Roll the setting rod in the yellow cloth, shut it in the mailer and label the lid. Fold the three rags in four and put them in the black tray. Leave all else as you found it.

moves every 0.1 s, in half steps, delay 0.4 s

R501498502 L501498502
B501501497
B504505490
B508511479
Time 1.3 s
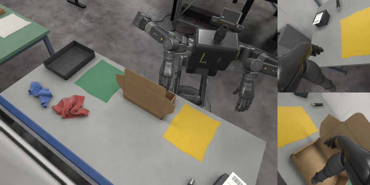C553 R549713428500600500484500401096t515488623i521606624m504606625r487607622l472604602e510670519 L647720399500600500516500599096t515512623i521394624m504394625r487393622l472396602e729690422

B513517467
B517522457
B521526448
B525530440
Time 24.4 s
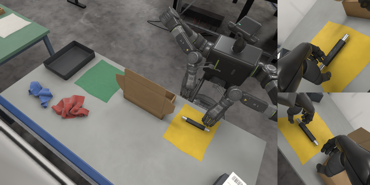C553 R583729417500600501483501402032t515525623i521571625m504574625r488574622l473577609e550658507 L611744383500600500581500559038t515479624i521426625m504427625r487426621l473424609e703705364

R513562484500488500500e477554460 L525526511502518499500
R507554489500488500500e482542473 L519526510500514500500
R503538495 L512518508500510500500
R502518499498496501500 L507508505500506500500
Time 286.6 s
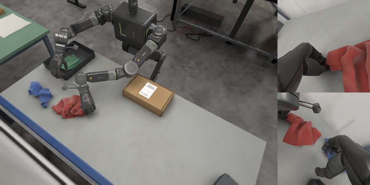C553 R384725452500600498467498405055t515512624i521582626m504582625r487582622l473584609e376713544 L426757400501600498469502595000t516462626i522448626m504451626r487453622l472451610e492715453

Lt505469484m502505497
hold
L500500500
hold
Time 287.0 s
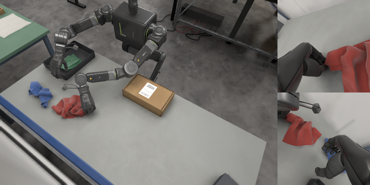C553 R384725452500600498467498405055t515512624i521582626m504582625r487582622l473584609e376713544 L426757400501600498469502595000t514456624i522449626m503457624r487453622l472451610e492715453

hold
Le499492498
hold
L502500499
Le499490498
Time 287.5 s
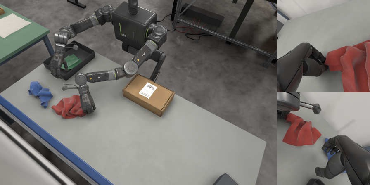C553 R384725452500600498467498405055t515512624i521582626m504582625r487582622l473584609e376713544 L426757400501600498469502595000t514456624i523449626m503457624r487453622l472451610e492715454

hold
hold
L503500500
hold
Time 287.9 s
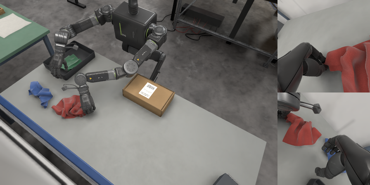C553 R384725452500600498467498405055t515512624i521582626m504582625r487582622l473584609e376713544 L425757400501600498469502595000t514456624i523449626m503457624r487453622l472451610e492714453

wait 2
L503496500500502500500
L506490500
L508484501498504501500
L511478501498506501500
L511476501497506500500
L510476502499506498500
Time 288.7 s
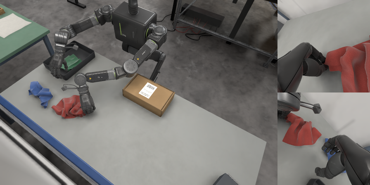C553 R384725452500600498467498405055t515512624i521582626m504582625r487582622l473584609e376713544 L425757400501600498469502595000t514456624i523449626m503457624r487453622l472451610e492712453

L507480502499506498500
L506486500
L506492500
hold
